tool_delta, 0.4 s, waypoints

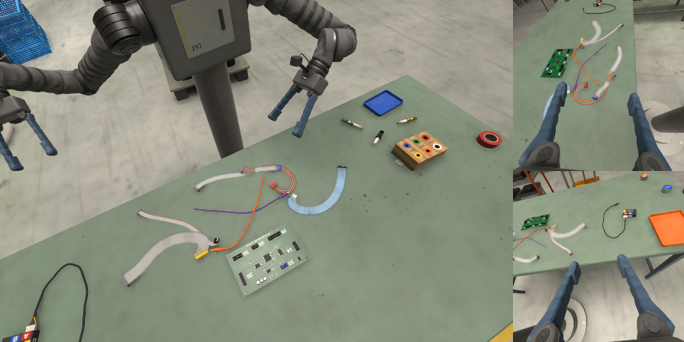R -662 480 403, 39 64 -66, -88 3 -48, 77. L 39 538 530, -55 63 -55, -48 29 82, 124. Camera 692, -7 83 56, 100 9 0

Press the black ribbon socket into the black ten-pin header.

R516471529498516465473 L500500500
